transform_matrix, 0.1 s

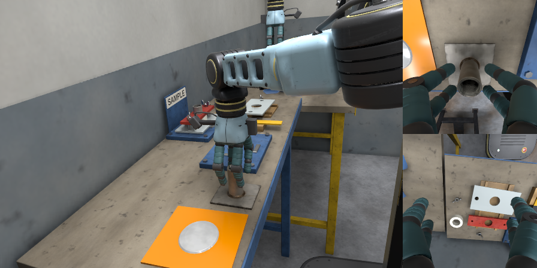R 317 -392 224, 0 0 -100, 0 100 0, 112, tips 19 -66 131, 19 66 131, -19 66 131, -19 -66 131. L 358 280 55, 0 0 -100, -10 -99 0, 40, tips 19 28 131, 19 -28 131, -19 -28 131, -19 28 131. Base. Camera 235 839 378, 30 -88 -37, -95 -28 -10
right matrix: -1.000 0.001 -0.002 0.317 0.001 1.000 0.000 -0.392 0.002 0.000 -1.000 0.224; gripper: 0.112; thumb: 0.019 -0.066 0.131; index: 0.019 0.066 0.131; middle: -0.019 0.066 0.131; ring: -0.019 -0.066 0.131
left matrix: 0.995 -0.102 -0.005 0.358 -0.102 -0.995 0.000 0.280 -0.005 0.000 -1.000 0.055; gripper: 0.040; thumb: 0.019 0.028 0.131; index: 0.019 -0.028 0.131; middle: -0.019 -0.028 0.131; ring: -0.019 0.028 0.131
base: 0.000 0.000 0.000

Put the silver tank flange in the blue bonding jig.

right matrix: -1.000 0.001 -0.001 0.317 0.001 1.000 0.000 -0.392 0.001 0.000 -1.000 0.224
left matrix: 0.995 -0.101 -0.004 0.358 -0.101 -0.995 0.000 0.279 -0.004 0.000 -1.000 0.056; gripper: 0.021; thumb: 0.019 0.016 0.131; index: 0.019 -0.016 0.131; middle: -0.019 -0.016 0.131; ring: -0.019 0.016 0.131
